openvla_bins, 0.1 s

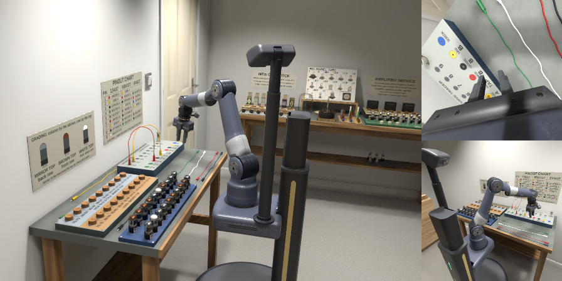R -164 -4 2201, -15 90 40, 82 34 -46, 30. Base. Camera 767, 3 -96 -29

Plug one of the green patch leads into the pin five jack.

137 125 140 140 127 120 71 128 128 128
